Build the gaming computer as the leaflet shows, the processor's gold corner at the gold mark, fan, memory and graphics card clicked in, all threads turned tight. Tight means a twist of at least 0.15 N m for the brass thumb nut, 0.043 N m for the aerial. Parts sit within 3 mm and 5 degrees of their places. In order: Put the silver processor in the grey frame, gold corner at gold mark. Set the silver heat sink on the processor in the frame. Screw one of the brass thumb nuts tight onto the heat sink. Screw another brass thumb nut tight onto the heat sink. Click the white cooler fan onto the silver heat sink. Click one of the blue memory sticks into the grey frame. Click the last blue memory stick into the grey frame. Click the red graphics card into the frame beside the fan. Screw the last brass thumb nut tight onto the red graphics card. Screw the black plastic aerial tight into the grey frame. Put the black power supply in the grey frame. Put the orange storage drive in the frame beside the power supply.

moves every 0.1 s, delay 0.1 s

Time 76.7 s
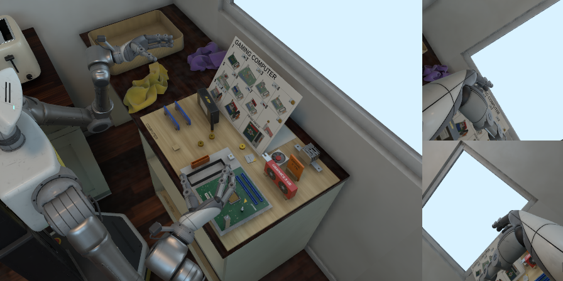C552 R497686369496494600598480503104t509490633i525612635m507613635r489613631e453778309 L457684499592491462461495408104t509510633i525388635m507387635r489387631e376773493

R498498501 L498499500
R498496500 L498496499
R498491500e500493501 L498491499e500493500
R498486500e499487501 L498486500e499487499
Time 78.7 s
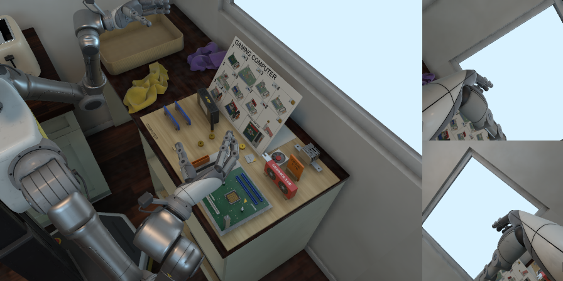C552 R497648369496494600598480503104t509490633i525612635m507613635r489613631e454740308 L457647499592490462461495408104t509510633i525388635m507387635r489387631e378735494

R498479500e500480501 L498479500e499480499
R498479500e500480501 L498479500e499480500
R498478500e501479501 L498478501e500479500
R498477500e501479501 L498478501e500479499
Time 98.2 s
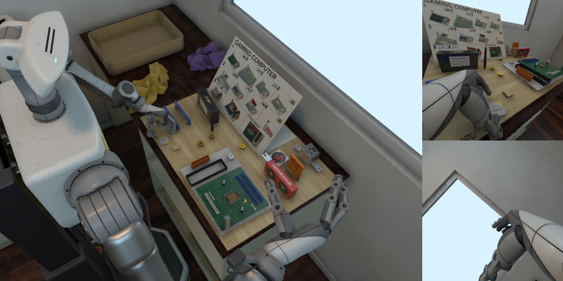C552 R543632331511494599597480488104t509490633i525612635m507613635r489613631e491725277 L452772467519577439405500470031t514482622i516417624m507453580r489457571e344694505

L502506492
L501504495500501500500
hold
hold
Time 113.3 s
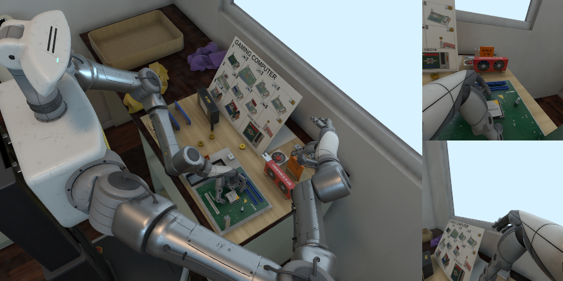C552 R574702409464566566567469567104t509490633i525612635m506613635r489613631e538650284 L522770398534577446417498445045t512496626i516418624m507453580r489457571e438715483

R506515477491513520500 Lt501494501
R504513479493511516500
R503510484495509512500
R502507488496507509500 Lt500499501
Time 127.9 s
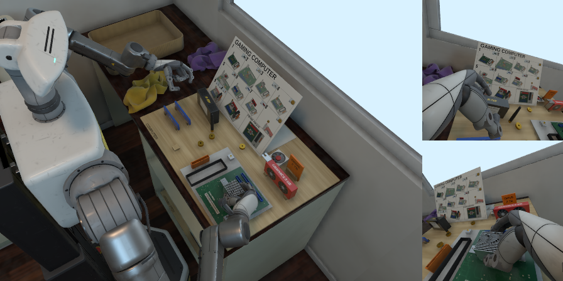C552 R521760397461563568587501549043t514520634i526579635m508580635r489546560e493715267 L475733502552564443426501433029t515481623i516418624m507453580r489457571e348673514

Rt506550479
Rt506550479
Rt506550479
Rt506550479
R500499499t506550479
Rt506550479
Rt506550479
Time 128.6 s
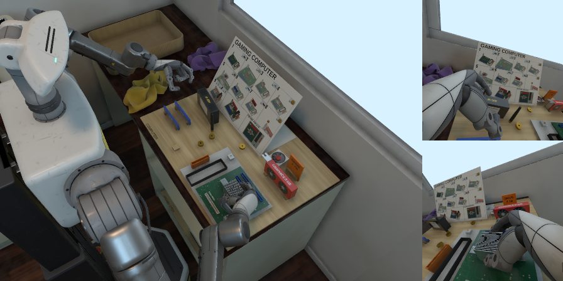C552 R521760397461563568587501549043t514520634i526579635m507580635r489546560e493715267 L475733502552564443426500433029t515481623i516418624m507453580r489457571e348673514

Rt506550479
Rt506550479
Rt506550479
Rt506550479
Rt506550479
Rt504542486i498479495m498478493
Rt501517497i499492499m499491498
Rt500499500i499500500m501500500
Ri500501500m501500500
Rm500501500
Rt500501500i500501500
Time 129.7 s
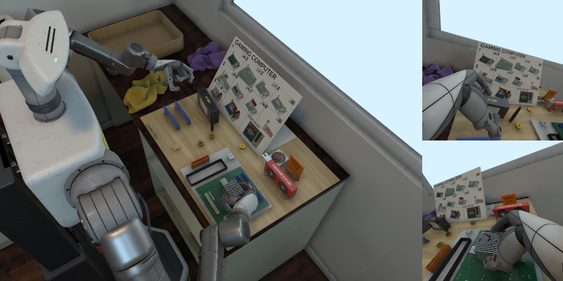C552 R521760397462563568587501548048t513517634i526581635m507582636r489546560e493715267 L475733502552564443426500433029t515481623i516418624m507453580r489457571e348673514

Rt500499500i500502500m500502500
Rt499495499i500507500m500506499r500499503
Rt499492499i500509500m500509499r500498506
Rt499494500i500509500m499508500r500497507
Rt500498500i500504500m499504500r500498507
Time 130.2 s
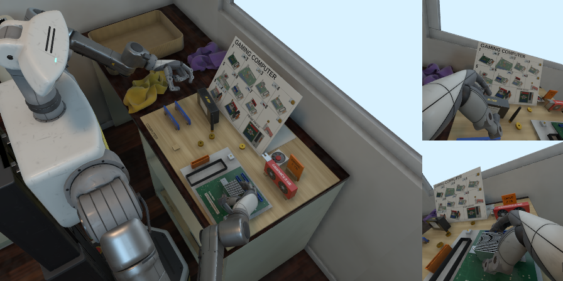C552 R521760397462563568587501548064t512510633i526591635m507590635r489544566e493715267 L475733502552564443426500433029t515481623i516418624m507453580r489457571e348673514

Ri499500500m499500500
Rt500501500m500499500r500500503
hold
Ri500499500
Rr500500501
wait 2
Lt499502502i499497503
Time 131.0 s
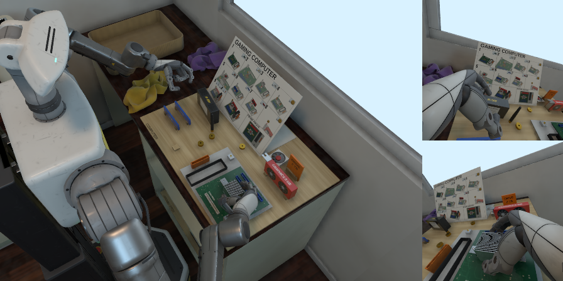C552 R521760397462563568587501548064t512511634i525590635m507591635r489543571e493715267 L475733502552564443426500433029t515481623i516418624m507453580r489457571e348673514

Rt500501500 Lt498509508i499488509
Lt496520511i500478511
Lt495525507i501479507
Li501485501
hold
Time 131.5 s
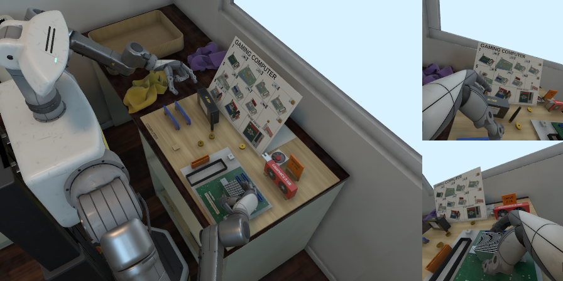C552 R521760397462563568587501548063t512511634i525590635m507591635r489543571e493715267 L475733502552564443426500433065t510504634i516392635m507453580r489457571e348673514

Lt499504499i500497499
Lt500502500
hold
hold
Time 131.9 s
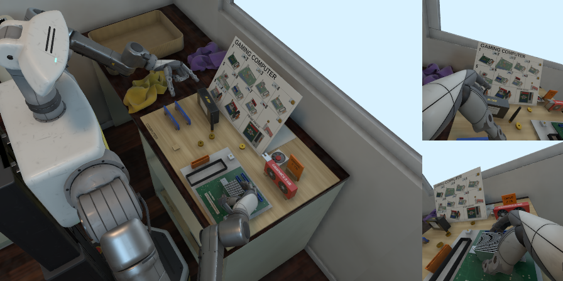C552 R521760397462563568587501548063t512511634i525590635m507591635r489543571e493715267 L475733502552564443426500433074t509511633i516388634m507453580r489457571e348673514

R503490493 L501503493502499502500t500498500i500506501
R509479485 L504508486504497503500t501495501i500509501
R518468477500501499500 L506513478506495505500t501492501i500511501e518500507
R526463473500502499500 L508517473507494507500t502490501i500510500e523502509
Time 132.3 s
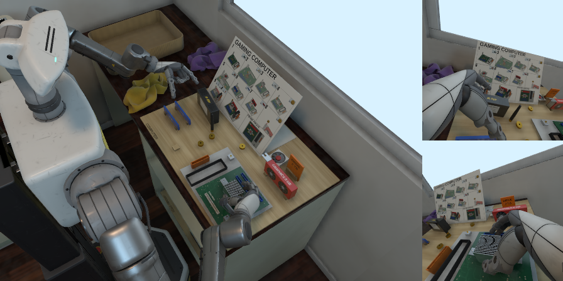C552 R524754393462563568588501548063t512511634i525590635m507591635r489543571e496707262 L476736499552567447428501431067t509507633i516396635m507453580r489457571e352672516

R535463471500503500500 L509520469508493509500i500510500e531509509
R541466471500504500500 L510523467509492511500i500510500e537517508
R545472474499505499500 L512526466509493512500t501497498i500510500e543526505
R545478477499505499500 L513527466509494512500t501494499i500511500
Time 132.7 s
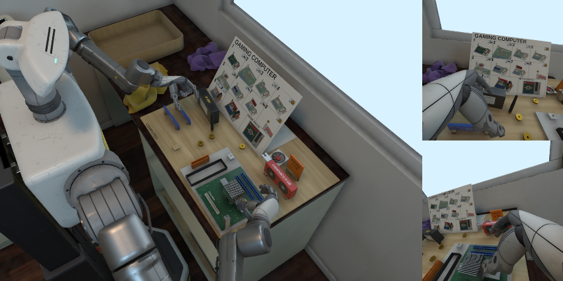C552 R540739382466564569590501544063t512511634i525590635m507590635r489543571e504688255 L480746486547579461436500423051t511498634i516409635m507453580r489457571e366679518

R538484482500504499500 L512526465508493512500t501491500i500511500
R528488487500504499500 L510525464508492512500t501490500i500505500
R514494493 L509523464508493511500t502490500i500503500e551541485
L509521465508493511500t502490500e552538481
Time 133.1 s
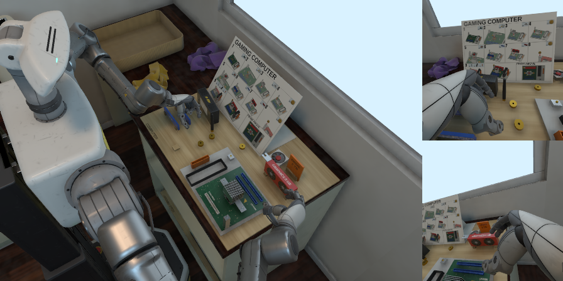C552 R555733375471565571592500538063t512511634i525590635m507590635r489543571e507679254 L484758473536590475444499417035t512487634i516420635m507453580r489457571e385696514

L508519470507493510500t499502500e546534479
L507516476506494508500t500498500i501506499m500500499r500500499e538527480
L505512483504496506500t500501500i500501500m500500501r500499500
R498498500 L504507489502498505500t501495500i500499500r500500501
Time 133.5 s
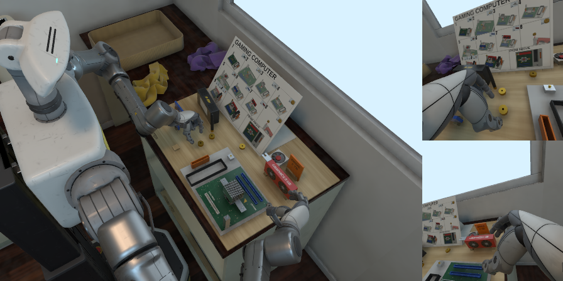C552 R556733375471565571593500538063t512511634i525590635m507590635r489543571e507679254 L487766461526596486451500413029t513483634i517424635m507453579r489457571e400708507

L501503495501499503500t501495500r500500501
hold
Lt500497500i500505500m500499499r500500499
L499499500t500500501i499500500m500499500
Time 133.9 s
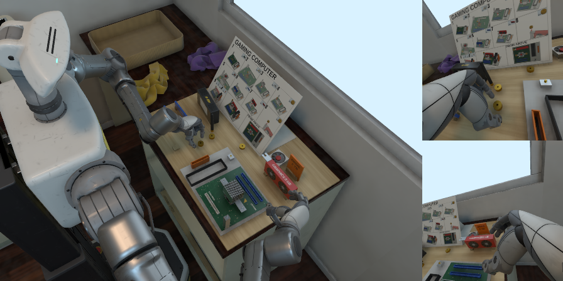C552 R555733374471565571593500538063t512511634i525590635m507590635r489543571e507679254 L488767460522597488453500412025t514478634i517421635m507453581r489457572e403709505

Lt500498500i500502500
Lt500499500i500498500
Lr500500501
Li500498500
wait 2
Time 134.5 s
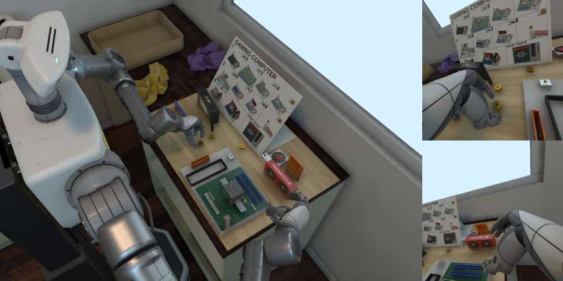C552 R555733375471565571593500538063t512511634i525590635m507590635r489543571e507679254 L488767459522597488453500412024t514477634i516421635m507452581r489457572e403709505

R498499501 L499500501
L498500502
R498499501 L498500502
R498499501
hold
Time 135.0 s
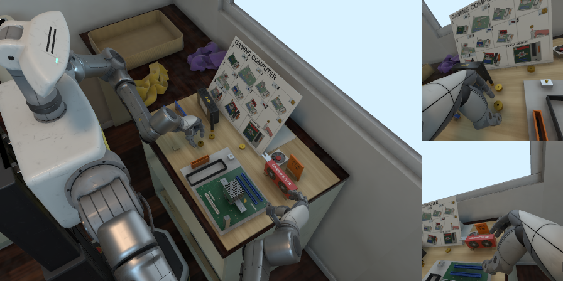C552 R555733375471565571593500538063t512511634i525590635m507590635r489543571e507679254 L488767460522597488453500412024t514477634i516421635m507452581r489457572e402709505

hold
L502506501
L504512502500500499500
L504513503
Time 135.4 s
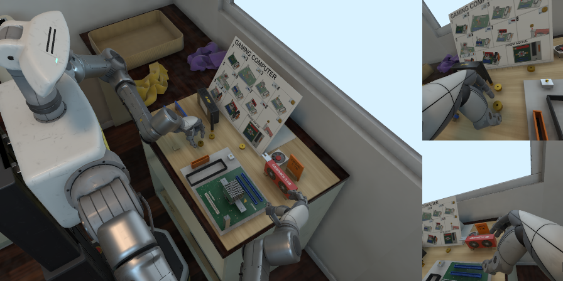C552 R555733375471565571593500538063t512511634i525590635m507590635r489543571e507679254 L489770460523597488453500412024t514477634i516421635m507452581r489457572e402710505

L503511503
hold
hold
L499499500
